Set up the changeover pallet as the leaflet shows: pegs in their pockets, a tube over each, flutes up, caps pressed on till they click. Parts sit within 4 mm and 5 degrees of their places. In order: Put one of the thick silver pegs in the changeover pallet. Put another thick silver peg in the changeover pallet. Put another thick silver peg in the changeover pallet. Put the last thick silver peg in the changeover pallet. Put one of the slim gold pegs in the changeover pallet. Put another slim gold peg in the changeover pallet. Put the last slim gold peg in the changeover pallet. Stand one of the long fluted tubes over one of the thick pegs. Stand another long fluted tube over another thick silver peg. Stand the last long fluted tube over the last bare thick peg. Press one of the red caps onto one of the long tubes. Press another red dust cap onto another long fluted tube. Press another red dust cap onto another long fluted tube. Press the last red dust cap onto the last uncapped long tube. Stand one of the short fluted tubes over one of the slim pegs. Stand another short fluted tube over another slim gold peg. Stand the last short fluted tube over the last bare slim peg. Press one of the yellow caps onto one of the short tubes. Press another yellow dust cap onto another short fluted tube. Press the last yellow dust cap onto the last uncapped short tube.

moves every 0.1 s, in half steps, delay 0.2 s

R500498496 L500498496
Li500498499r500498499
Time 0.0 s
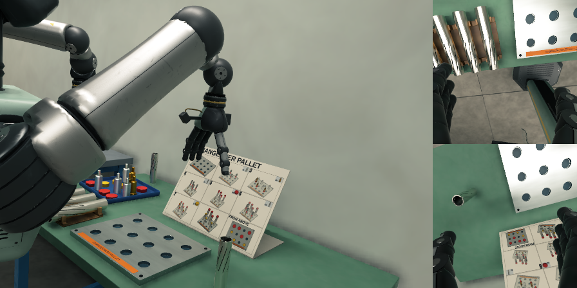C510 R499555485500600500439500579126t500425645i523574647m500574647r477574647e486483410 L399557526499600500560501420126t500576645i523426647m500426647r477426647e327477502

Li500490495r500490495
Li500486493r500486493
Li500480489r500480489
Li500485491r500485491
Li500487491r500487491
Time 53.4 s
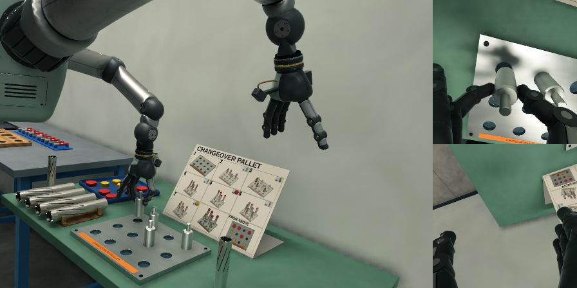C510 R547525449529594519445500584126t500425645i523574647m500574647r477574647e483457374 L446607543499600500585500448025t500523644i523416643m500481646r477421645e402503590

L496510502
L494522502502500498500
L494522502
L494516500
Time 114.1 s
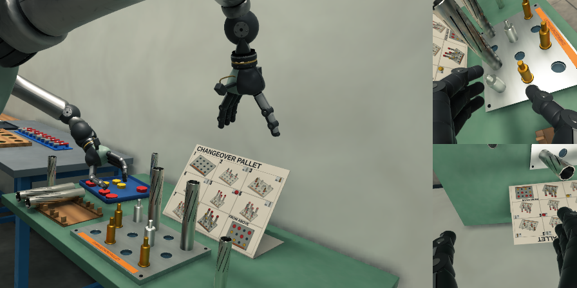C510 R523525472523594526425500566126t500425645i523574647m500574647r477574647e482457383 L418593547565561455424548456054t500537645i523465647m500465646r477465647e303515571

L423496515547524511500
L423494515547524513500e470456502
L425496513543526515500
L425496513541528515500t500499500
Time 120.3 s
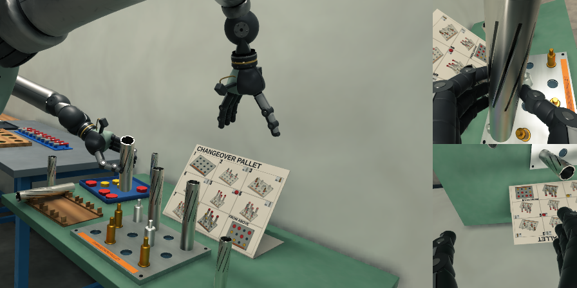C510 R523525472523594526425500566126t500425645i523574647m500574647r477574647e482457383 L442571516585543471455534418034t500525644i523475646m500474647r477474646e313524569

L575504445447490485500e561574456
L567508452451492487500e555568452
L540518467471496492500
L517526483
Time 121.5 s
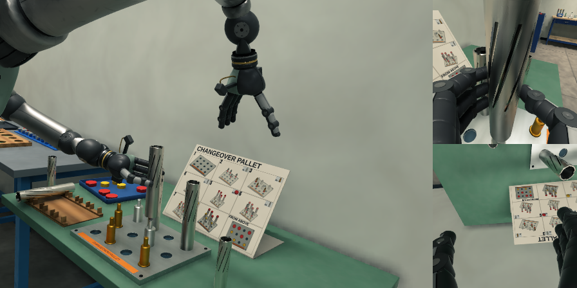C510 R523525472522594526425500566126t500425645i523574647m500574647r477574647e482457383 L462576503592519465464499407034t500525644i523475646m500474647r477474646e328543557

hold
hold
hold
L500508496504500502500
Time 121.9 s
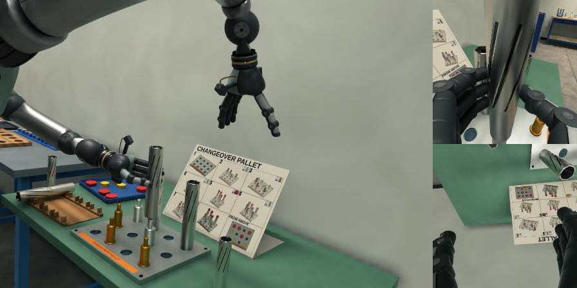C510 R523525472523594526425500566126t500425645i523574647m500574647r477574647e482457383 L461576503592519465464499407034t500526644i523475646m500474647r477474646e327543557

L502524494506500502500
L500532496504500502500
L496532498
L496526498
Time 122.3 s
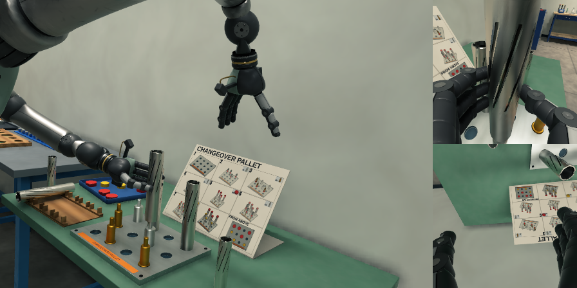C510 R523525472522594526425500566126t500425645i523574647m500574647r477574647e482457383 L462582503591521465464502407034t500526644i523475646m500474647r477474646e329544555

L496522498
L496520500
L496524500e508506493
L496530498e509508491
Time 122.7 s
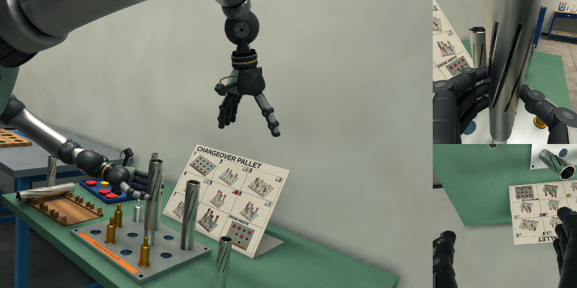C510 R523525472523594526425500566126t500425645i523574647m500574647r477574647e482457383 L462588503591522465464502407034t500526644i523475646m500474647r477474646e329547553

L496534500e509512487
L496532498e509512485
L496528500e509512487
L496524498e507510489
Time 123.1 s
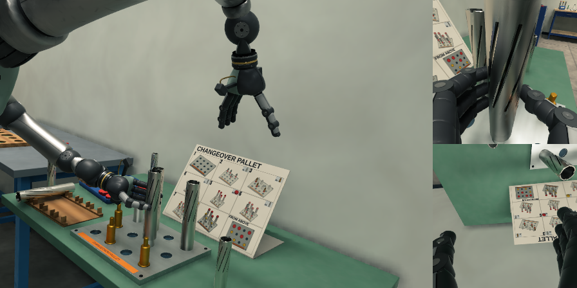C510 R523525472523594526425500566126t500425645i523574647m500574647r477574647e482457383 L462596503591521465464502407034t500526644i523475646m500474647r477474646e330549550

L496518500
L498506500
hold
hold
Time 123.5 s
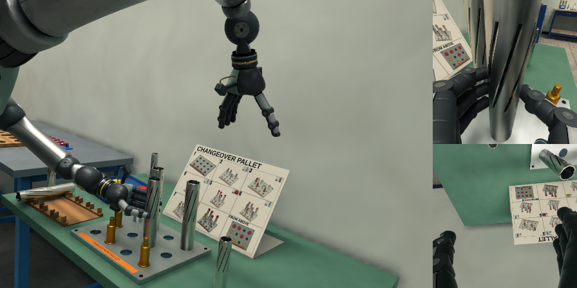C510 R523525472523594526425500566126t500425645i523574647m500574647r477574647e482457383 L462600503591521465464502407034t500526644i523475646m500474647r477474646e331551549

hold
Lt500478492i500513496m500514495r500514496
Lt500493498i500504499m500505499r500505499
Lt500501500i500499500m500499500r500499500
hold
Li500499500m500499500r500499500
L498498498t500501500r500499500
Lt500503500i500497500m500497500r500497500
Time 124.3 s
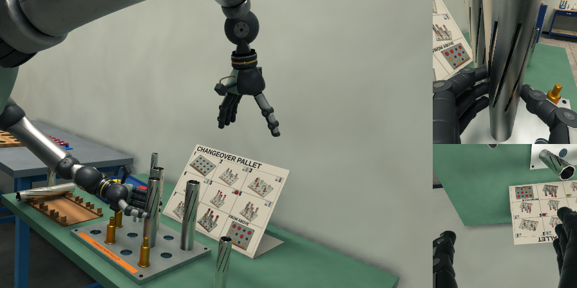C510 R523525472523594526425500566126t500425645i523574647m500574647r477574647e482457383 L462600503591522465464502407038t500528645i523473647m500472647r477472647e331551549

Lt500508500i500493500m500493500r500493500
Lt500509500i500492500m500492500r500492500
L494496500t500506500i500495500m500495500r500496500
L476494508
L459492517
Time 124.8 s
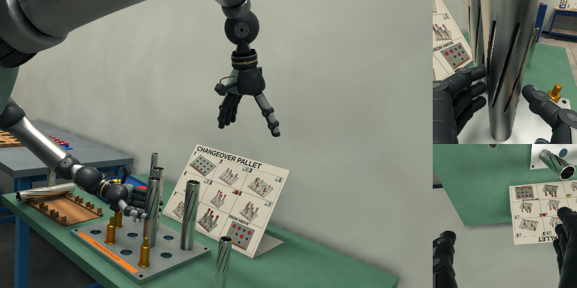C510 R523525472523594526425500566126t500425645i523574647m500574647r477574647e482457383 L462600503591522465464502407051t500534645i523466647m500466647r477465647e331551549

L443490524502500500500
L432488531508502501500e448472531
L424490537524506506500e445452544
L419492545543508509500e445440548
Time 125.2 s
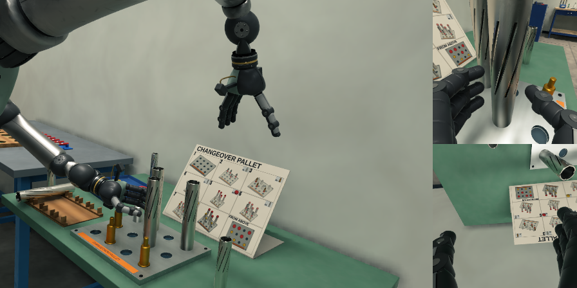C510 R523525472522594526425500566126t500425645i523574647m500574647r477574647e482457383 L452598507591523466464503407053t500536645i523466647m500465647r477465647e320547554

L415496550549512513500e443432548
L413496552551516515500e445428542
L411494552551520517500e446426536
L413496552549520517500e450430527
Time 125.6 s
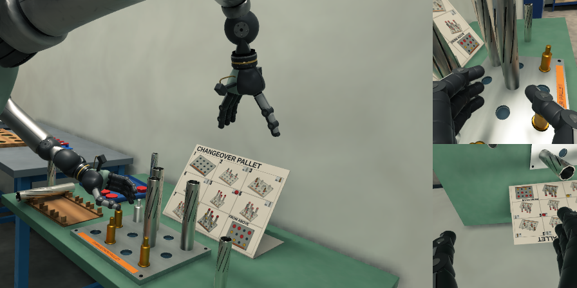C510 R523525472522594526425500566126t500425645i523574647m500574647r477574647e482457383 L435597517586540469457528414053t500536645i523466647m500465647r477465647e307533564

L415496552547522517500e453434521
L413496552547526519500e455436515
L413496552545528519500e461438511
L413498552543530521500
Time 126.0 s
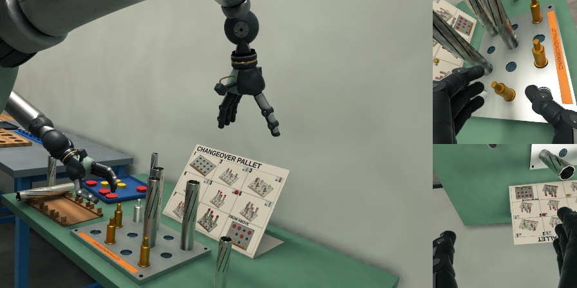C510 R523525472523594526425500566126t500425645i523574647m500574647r477574647e482457383 L416597528576560476440550438053t500536645i523466647m500465647r477465647e296518568

L415498552543532521500
L413500552542534523500
L413502552538534526500
L415502552536536526500m500501500r500501500
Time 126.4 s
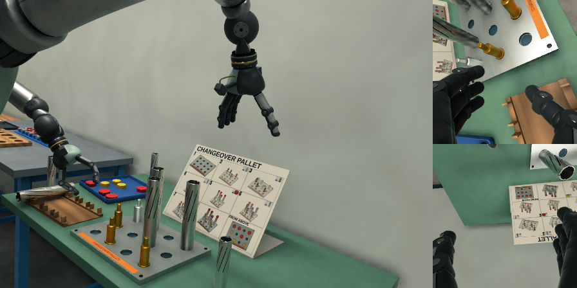C510 R523525472523594526425500566126t500425645i523574647m500574647r477574647e482457383 L397597540561577484422556472054t500536645i523466647m500465647r477465647e286507569

L417502552534538526500
L415502552532540526500
L415504552530540528500e490476499
L415506552528540530500e496480500
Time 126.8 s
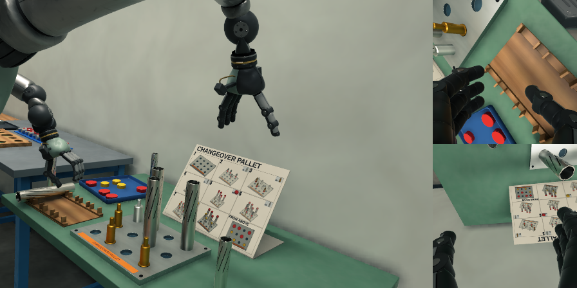C510 R523525472523594526425500566126t500425645i523574647m500574647r477574647e482457384 L378598551543590492410543509053t500536645i523466647m500465647r477466647e280500567

L417506552526540530500e498486500
L417508550522542531500e504486502
L425512549518540531500e510492505
L441518544516534529500
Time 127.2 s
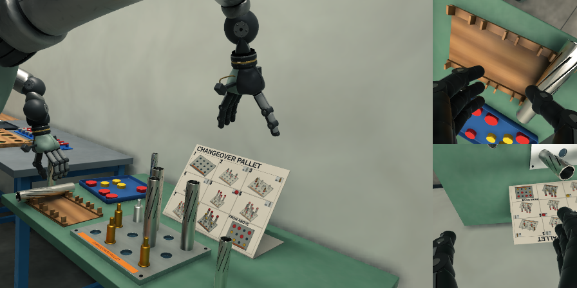C510 R523525472523594526425500566126t500425645i523574647m500574647r477574647e482457384 L359600563522598502412519544053t500536645i523466647m500466647r477466647e277496566

L464526532509522519500
L489530521
L499520508
hold
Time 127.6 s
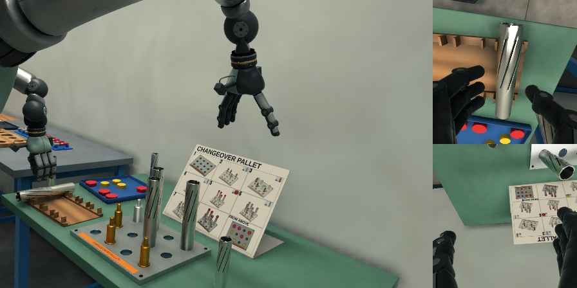C510 R523525473523594526425500566126t500425645i523574647m500574647r477574647e482457384 L349605571507599508422500562053t500536645i523466647m500466647r477466647e280497568

hold
L500498498
hold
hold
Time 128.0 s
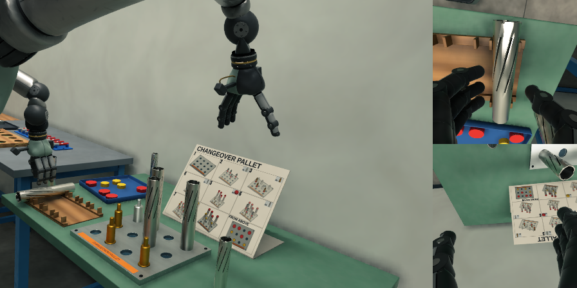C510 R523525472523594526425500566126t500425645i523574647m500574647r477574647e482457383 L348606572506599508422500562053t500536645i523466647m500466647r477466647e281498568

L500500500
L502500498
hold
hold
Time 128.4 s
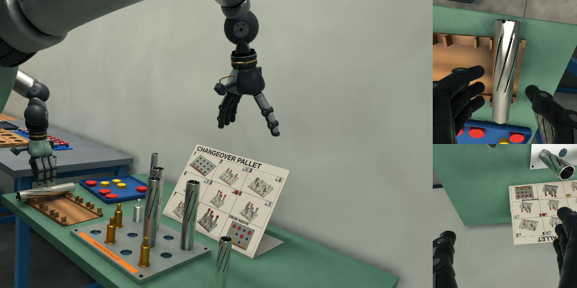C510 R523525473523594526425500566126t500425645i523574647m500574647r477574647e482457384 L349607572506599508421500562053t500536645i523466647m500466647r477466647e281498568

hold
L502518506
L509536511
L511546513
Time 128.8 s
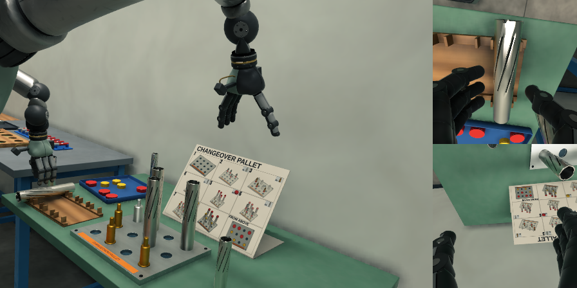C510 R523525472523594526425500566126t500425645i523574647m500574647r477574647e482457383 L350608573506599508421500562053t500536645i523466647m500466647r477466647e282498568

L513546515
L509542511
L507532508t500499500i500502500m500502500r500502500
L502518504t500495500i500505500m500505500r500505500
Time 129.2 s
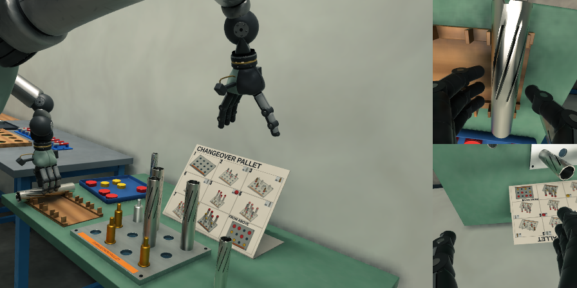C510 R523525473523594526425500566126t500425645i523574647m500574647r477574647e482457384 L352618576506600508421500562053t500536645i523466647m500466647r477466647e288503570

L500504502t500492500i500508500m500509500r500508500
Lt500489500i500511500m500511500r500511500
L500498500t500488500i500512500m500512500r500512500
Lt500493500i500505500m500501500r500501500
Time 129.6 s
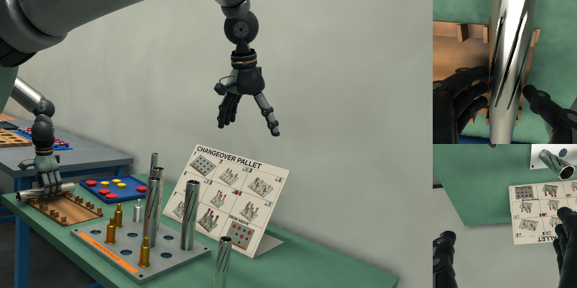C510 R523525472523594526425500566126t500425645i523574647m500574647r477574647e482457383 L353621577506600508421500562039t500530645i523473647m500473647r477473647e289504570

Lt500494498i500502499m500503499r500502499
Lt500482494i500507497m500509497r500508497
Lt500472488i500514495m500516495r500515495
L498500498t500470487i500516495m500517494r500517495
Lt500470487i500517495m500518494r500518495
hold
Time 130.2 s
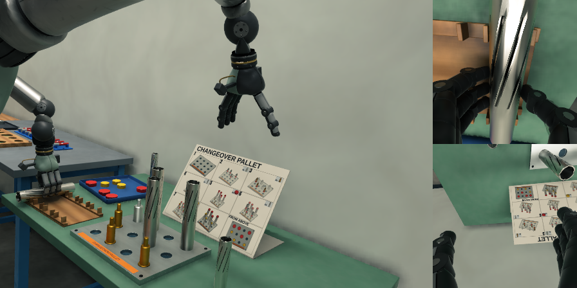C510 R523525473523594526425500566126t500425645i523574647m500574647r477574647e482457383 L353621577506599508421500562034t500527644i523475646m500475647r477475646e289504570

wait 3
L498498498
hold
L498498498
hold
hold
L498478498
L502456498
L516432495500498498500e492472503
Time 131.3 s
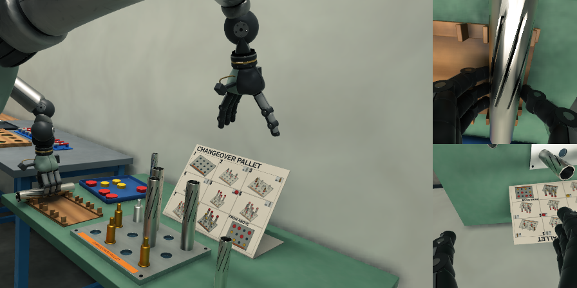C510 R523525473523594526425500566126t500425645i523574647m500574647r477574647e482457383 L352620577506600508421500562034t500527645i523475646m500475647r477475647e288504570

L527416488498494494500e500464504
L541422485487484487500e492474501
L547444483477472479500e488486497
L557458480472466476500
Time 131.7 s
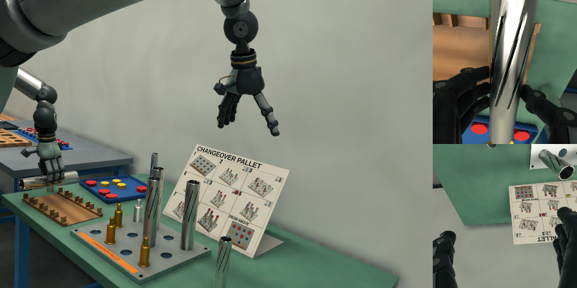C510 R523525472523594526425500566126t500425645i523574647m500574647r477574647e482457383 L358605575511599504418507557034t500527645i523475646m500475647r477475647e286498570

L567466478470466476500
L571470475466466476500
L574470473465468478500
L575468475465468480500
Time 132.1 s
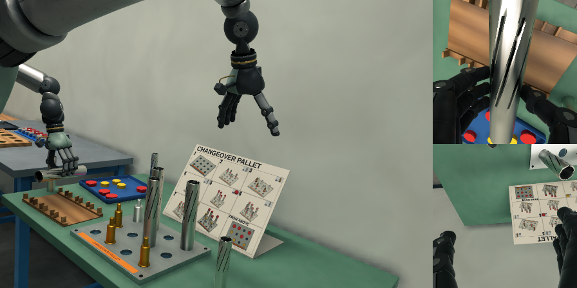C510 R523525473523594526425500566126t500425645i523574647m500574647r477574647e482457383 L373597570529595487410532530034t500527645i523475646m500475647r477475647e285498570

L574470473463468482500
L570470473461470485500
L572470473459472485500e526518506
L574470473459474485500e528518506
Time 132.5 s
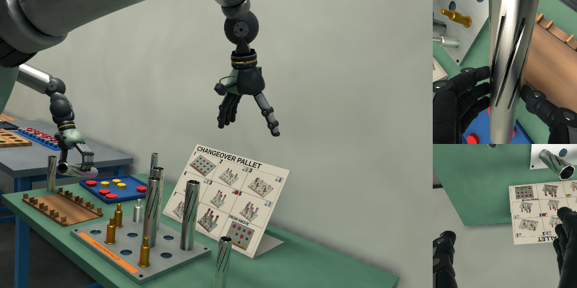C510 R523525473523594526425500566126t500425645i523574647m500574647r477574647e482457383 L389591564545584470412547497034t500527645i523475646m500475647r477475647e289501571

L573472475459474487500e530522506
L570472473455476489500
L570470473455478491500
L572472473455480493500
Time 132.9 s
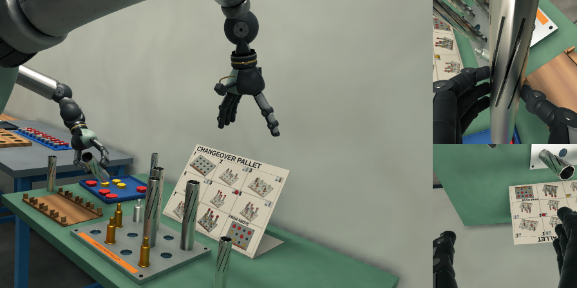C510 R523525473523594526425500566126t500425645i523574647m500574647r477574647e482457383 L406585558560566455420548464034t500527645i523475646m500475647r477475647e296506572

L574472473453482493500
L572472473451484493500
L574472473449486493500
L574472471450488495500
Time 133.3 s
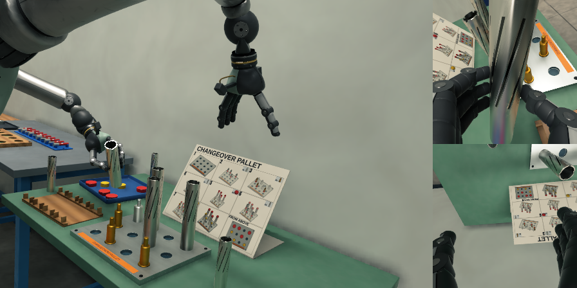C510 R523525472523594526425500566126t500425645i523574647m500574647r477574647e482457383 L423579552569545443428534439034t500527645i523475646m500475647r477475647e304515571

L570472471452490497500e555548484
L564478474454492497500e557546482
L557486478458496497500
L537504484472498498500
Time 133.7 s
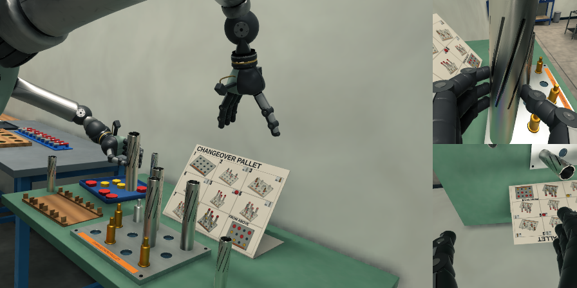C510 R523525472523594526425500566126t500425645i523574647m500574647r477574647e482457383 L439574547574521436433509426034t500527645i523475646m500475647r477475647e316526568

L517518491
L502516496498498500500
L498502498
hold
